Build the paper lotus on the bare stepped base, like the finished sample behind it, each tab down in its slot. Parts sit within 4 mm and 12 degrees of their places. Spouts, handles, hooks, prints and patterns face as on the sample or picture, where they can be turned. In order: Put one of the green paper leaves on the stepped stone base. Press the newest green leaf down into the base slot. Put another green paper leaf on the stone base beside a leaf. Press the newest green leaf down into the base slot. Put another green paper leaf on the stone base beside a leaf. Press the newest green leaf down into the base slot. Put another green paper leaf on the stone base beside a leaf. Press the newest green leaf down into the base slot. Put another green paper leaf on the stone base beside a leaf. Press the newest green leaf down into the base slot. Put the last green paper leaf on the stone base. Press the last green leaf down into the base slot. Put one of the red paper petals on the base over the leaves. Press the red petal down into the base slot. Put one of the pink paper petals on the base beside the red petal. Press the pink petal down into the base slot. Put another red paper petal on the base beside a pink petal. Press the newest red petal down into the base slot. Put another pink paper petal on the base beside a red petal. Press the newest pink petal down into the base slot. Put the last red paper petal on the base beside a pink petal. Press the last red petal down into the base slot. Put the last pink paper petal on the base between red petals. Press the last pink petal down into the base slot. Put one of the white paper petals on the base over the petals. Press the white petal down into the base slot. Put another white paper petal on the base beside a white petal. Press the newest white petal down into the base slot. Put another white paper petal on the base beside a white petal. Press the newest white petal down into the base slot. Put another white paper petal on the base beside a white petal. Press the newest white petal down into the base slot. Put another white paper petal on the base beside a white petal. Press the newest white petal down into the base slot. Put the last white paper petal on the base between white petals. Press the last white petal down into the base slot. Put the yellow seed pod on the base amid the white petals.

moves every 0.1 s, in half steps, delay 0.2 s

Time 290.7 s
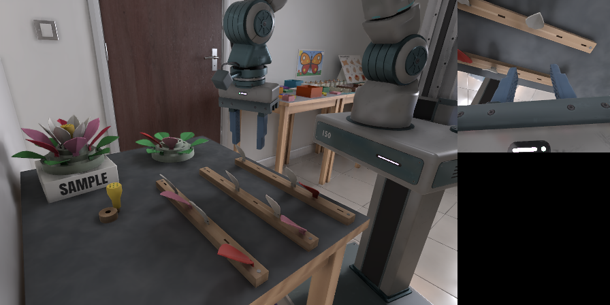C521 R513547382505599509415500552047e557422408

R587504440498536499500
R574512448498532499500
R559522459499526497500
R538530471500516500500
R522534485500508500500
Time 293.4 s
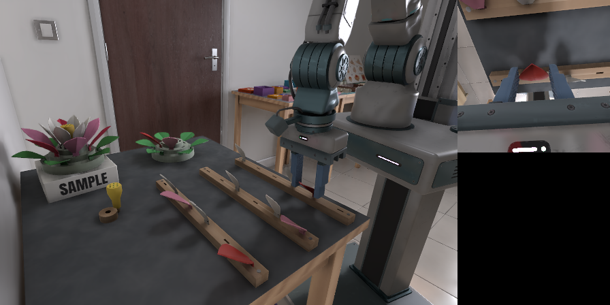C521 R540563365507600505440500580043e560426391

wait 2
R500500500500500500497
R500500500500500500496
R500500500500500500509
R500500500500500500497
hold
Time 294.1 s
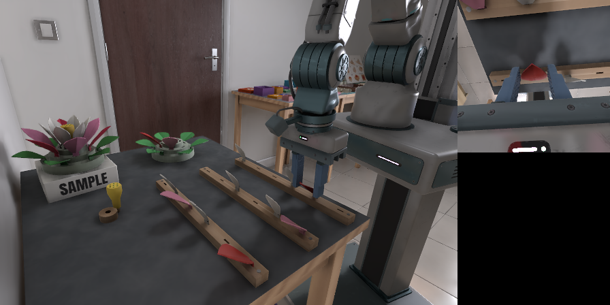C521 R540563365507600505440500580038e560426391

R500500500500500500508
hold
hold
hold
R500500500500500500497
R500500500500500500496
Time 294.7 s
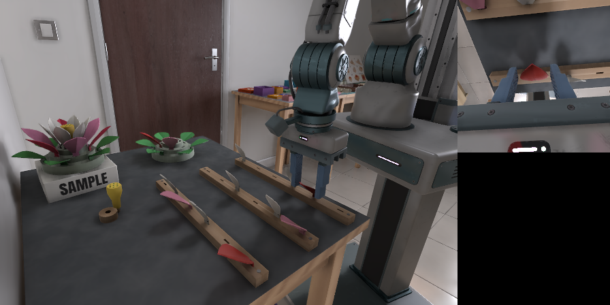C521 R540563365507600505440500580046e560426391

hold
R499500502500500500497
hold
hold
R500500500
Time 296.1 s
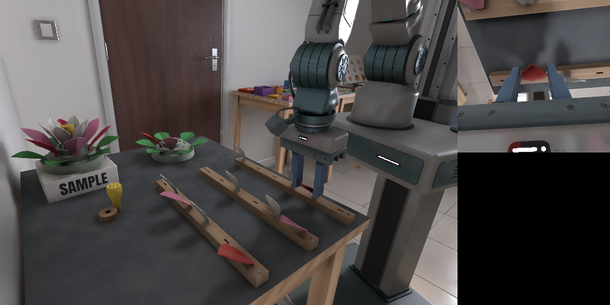C521 R540563365507600505440500580038e560426391

R500500500500500500500
hold
R500500500500500500497
hold
R500500500500500500496
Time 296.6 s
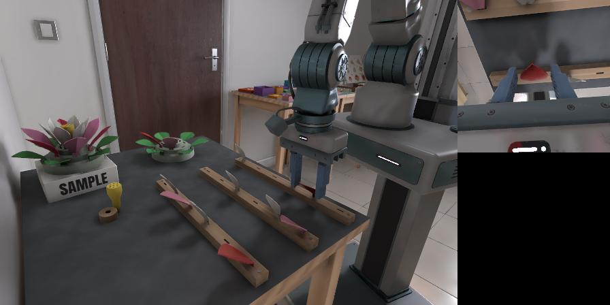C521 R540563365507600505440500580047e560426391

R500500500
R500500500500500500497
hold
hold
hold
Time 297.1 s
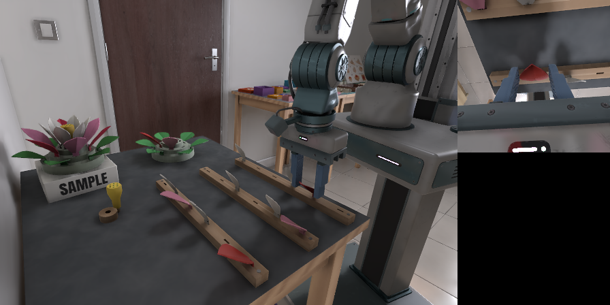C521 R540563365507600505440500580042e560426391

hold
hold
R500500500500500500497
R500500500500500500496
R500500500500500500509
R500500500500500500497
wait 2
R499500502500500500496
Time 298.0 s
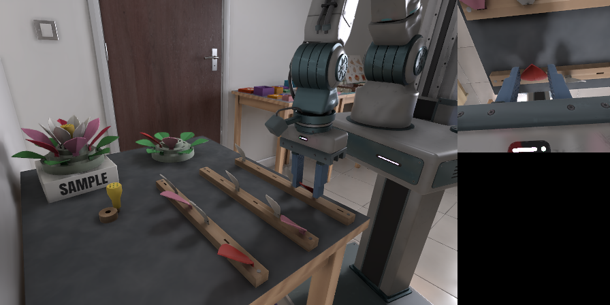C521 R540563365507600505440500580038e560426391

R499500502500500500509
R500500500500500500497
hold
hold
R500500500500500500496
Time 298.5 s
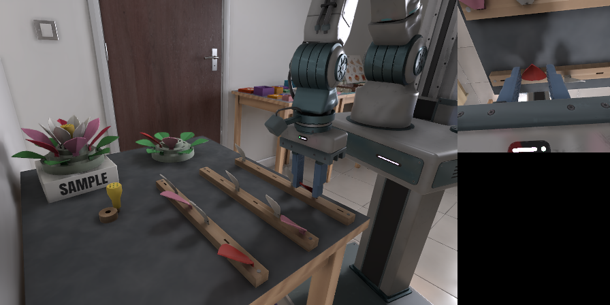C521 R540563365507600505440500580036e560426391

R500500500500500500509
R500500500500500500497
R500500500500500500509
R500500500500500500509
R500494500
R500486500
R497466503500498500500
R494444506500494500500
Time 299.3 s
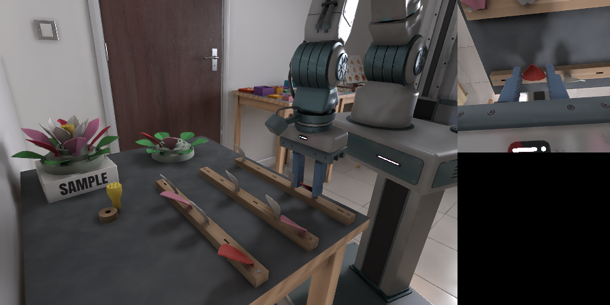C521 R540562365507600505440500580034e560426391

R481430519500484500500
R465430532500470500500
R446448551497454501500
R432472567497440501500
R423490574497430501500
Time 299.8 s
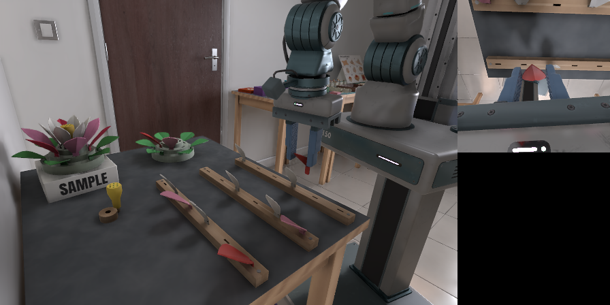C521 R534548370506600505428500570034e567419401

R418498577497426501500
R418500577497426501500
R419502579497426501500
R419500578497424501500
R419500578497424501500
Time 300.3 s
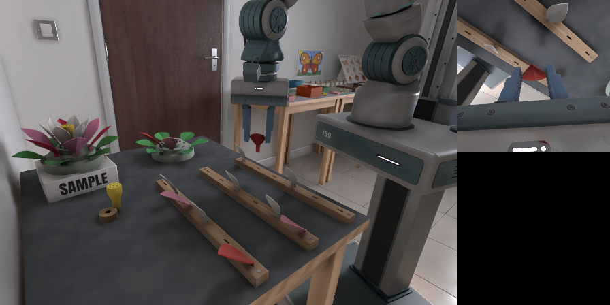C521 R514545389501600505401501514034e561419414

R419500578497426501500
R419502578496426499500
R420500576496424499500
R419500578496424499500
R423504573498430499500
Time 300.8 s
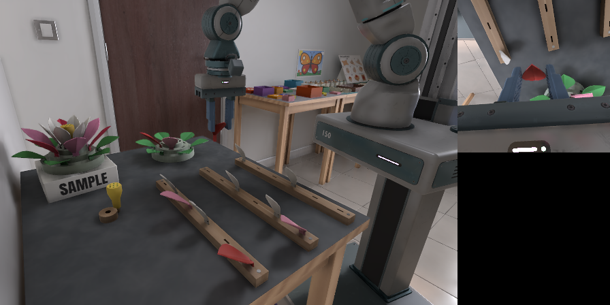C521 R493545409499600502414500449034e551423429

R430510566498436499500
R448520551498450499500
R466532535498466499500
R481536517500482500500
R492532506499492502500
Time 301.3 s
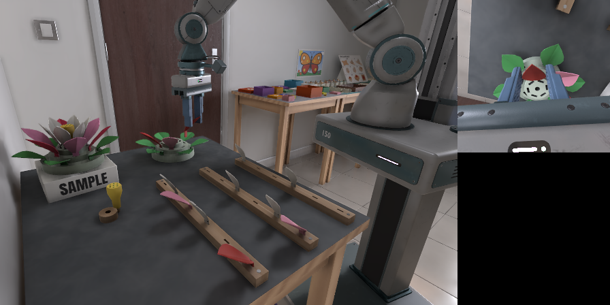C521 R476548426500600500453500412034e541433445

R497520501
R502510501
R500504500
hold
hold
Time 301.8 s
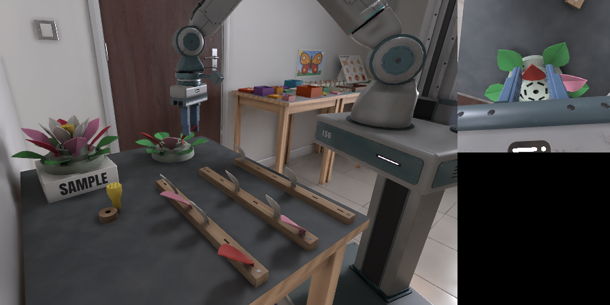C521 R474554427499600499458499409034e537438448

R502502501503500499500
R504504501
R502508501503500499500
R500510500
R500508500
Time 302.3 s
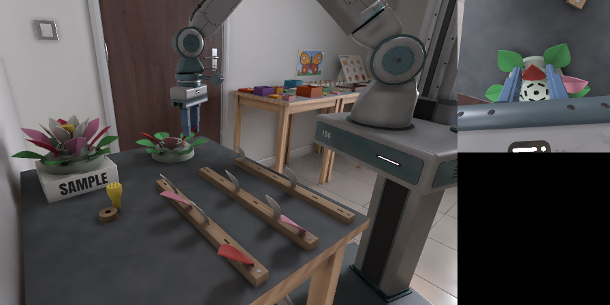C521 R474555427500600500458500409034e537438447

R500506500
R500504500
R500504500500500500513
hold
hold
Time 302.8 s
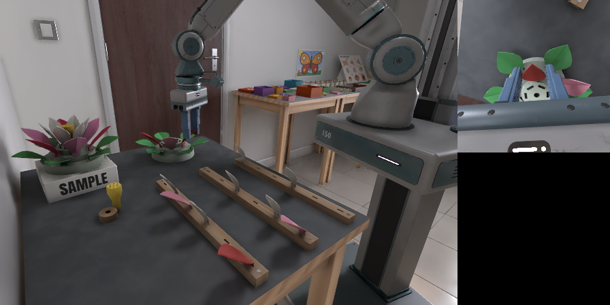C521 R474557427500600501458501409037e536439447

hold
R500498500
R500488500
R502474501
R511464504501500504500
R522464510504500508500
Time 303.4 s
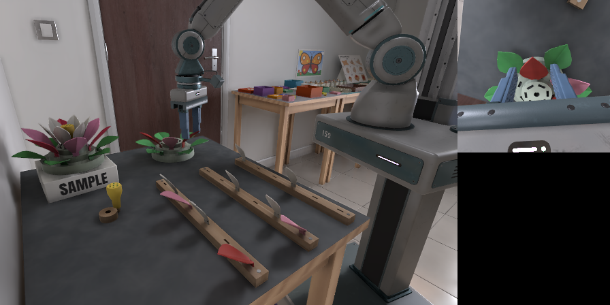C521 R474555427500600501458501409047e536439447

R533474516504500512500
R536488517506500513500
R531498515505500510500
R521502507502500507500
R509502505
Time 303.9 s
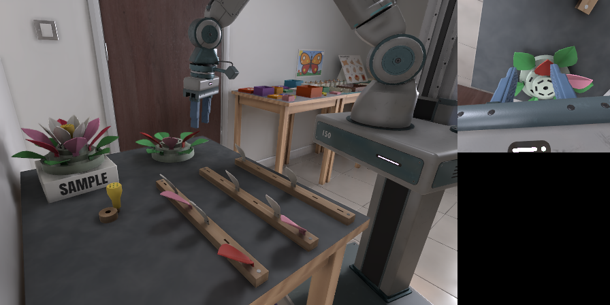C521 R481549431491600504458500409047e545430445

hold
R500500500
hold
hold
R503506497502500501500
R506512496
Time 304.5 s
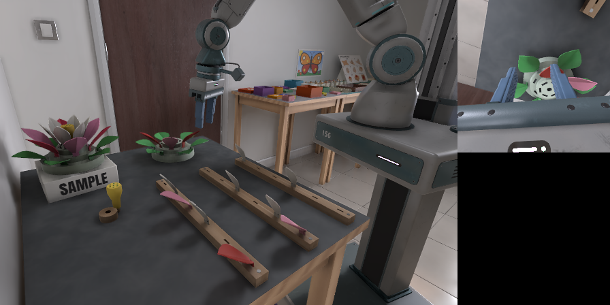C521 R483549432489599505458500409047e548428445

R503514497
R497512503
R492508504
R492506504
R494506504
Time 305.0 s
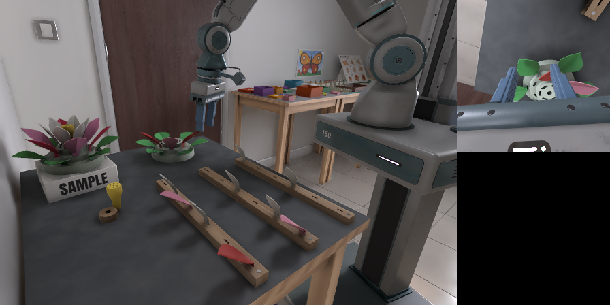C521 R483552431489599505458500409047e546429444

hold
hold
R497500501
R497492501
R498482499
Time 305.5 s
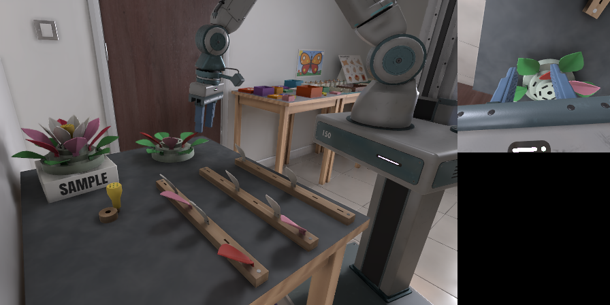C521 R482552432489599505458500409047e545429444

R498474493500506500500
R499472485500512500500
R496480464500526500500
R496492446501542498500
R493500425501556498500
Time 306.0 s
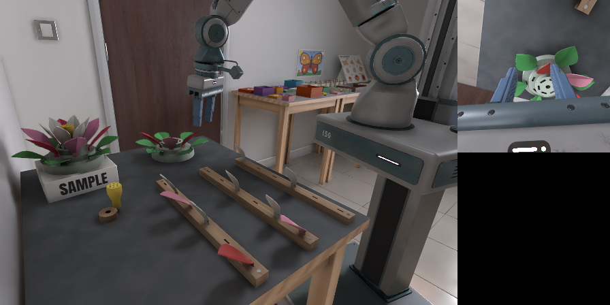C521 R482547430489599506453500412047e548427443

R492500414500566500500
R493500406502572501500
R491500406502572501500
R492500404500572500500
R493500406499574502500
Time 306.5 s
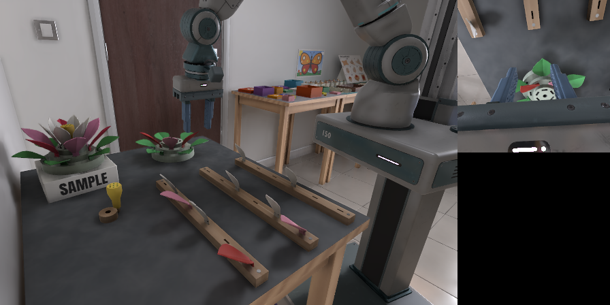C521 R480547409494599511414501450047e544429427

R493500406499574502500
R492502404500572500500
R492500404500572500500
R492500404499574502500
R492500404499574502500
